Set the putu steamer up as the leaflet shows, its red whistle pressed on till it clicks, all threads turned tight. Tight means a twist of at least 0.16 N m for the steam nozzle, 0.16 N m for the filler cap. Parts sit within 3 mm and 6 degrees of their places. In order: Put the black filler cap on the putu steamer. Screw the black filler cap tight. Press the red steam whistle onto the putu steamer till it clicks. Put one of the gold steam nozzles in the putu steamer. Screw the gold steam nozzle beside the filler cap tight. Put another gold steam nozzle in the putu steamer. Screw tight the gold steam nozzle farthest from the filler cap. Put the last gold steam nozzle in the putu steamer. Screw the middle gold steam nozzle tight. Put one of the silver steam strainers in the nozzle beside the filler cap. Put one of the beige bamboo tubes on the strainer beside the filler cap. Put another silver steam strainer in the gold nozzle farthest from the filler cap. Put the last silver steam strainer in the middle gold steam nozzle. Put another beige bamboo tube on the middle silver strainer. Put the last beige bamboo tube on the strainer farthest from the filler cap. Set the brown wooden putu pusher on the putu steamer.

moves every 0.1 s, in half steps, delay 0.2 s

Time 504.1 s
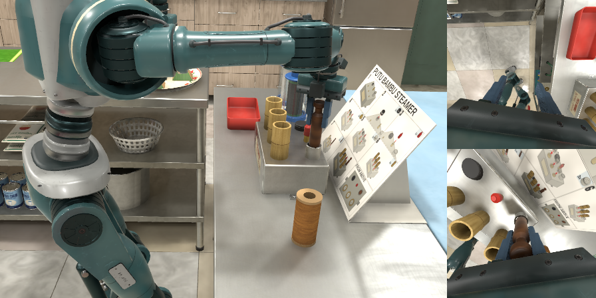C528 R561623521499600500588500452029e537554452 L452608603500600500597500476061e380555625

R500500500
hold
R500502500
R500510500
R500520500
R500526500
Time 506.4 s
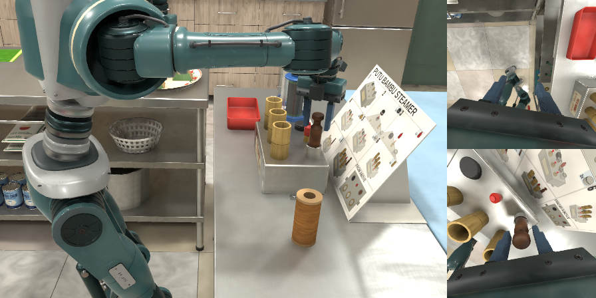C528 R561619521500600500588500452044e537551451 L452608603500600500597500476061e380555625

R443398508488434503540
R420402513485412502540
R404416517484402501538
R390440518483400499500
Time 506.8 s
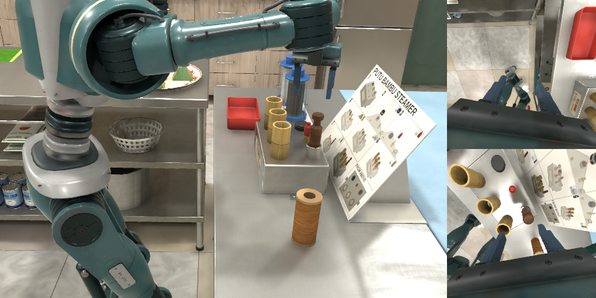C528 R552598523500600495599500486076e535540453 L452608603500600500597500476061e380555625

R380470520483402496500
R374492522486404493500
R373504524487404491500e484478553
R378514524489408490500e481480560
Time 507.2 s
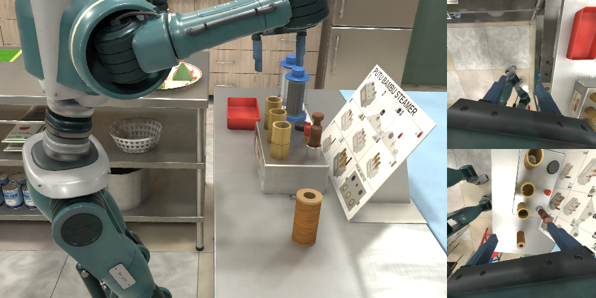C528 R528587526510599486583499556110e532534461 L452608603500600500597500476061e380555625

R383524525494412490500
R403528522495426492500
R433524514497448495500
R463514509499470498500
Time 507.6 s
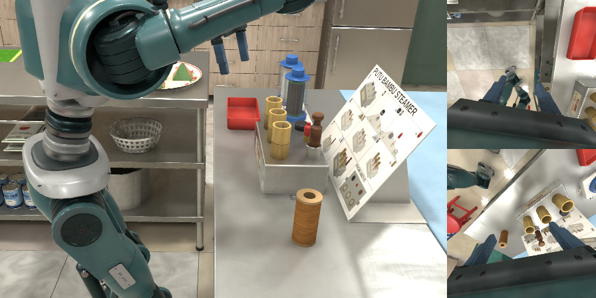C528 R503591531526596492529500596110e528531474 L451608603500600500597500476061e380555625

R486506504
hold
hold
hold
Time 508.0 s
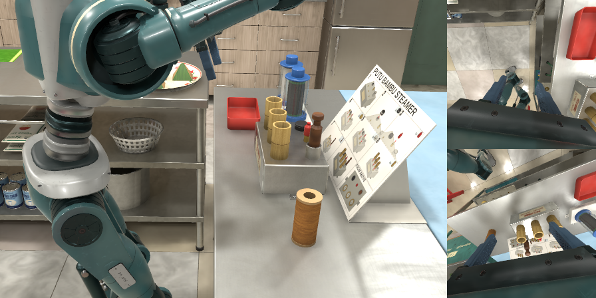C528 R496593533529596497511500599110e527532477 L452608603500600500597500476061e380555625

hold
hold
hold
hold
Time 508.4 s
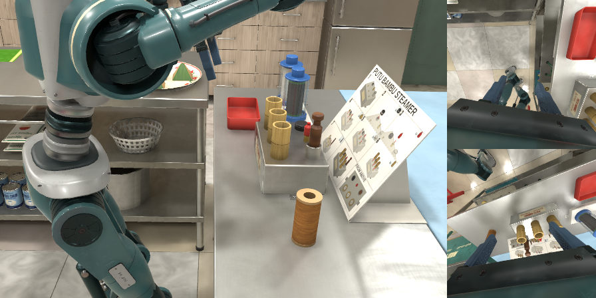C528 R496593533529596497511500599110e527532477 L452608603500600500597500476061e380555625

hold
hold
hold
hold
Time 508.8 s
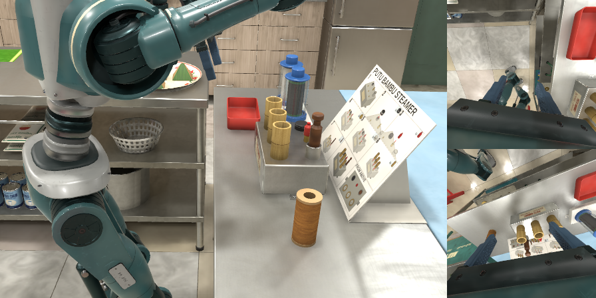C528 R496593533529596497511500599110e527532477 L452608603500600500597500476061e380555625

done
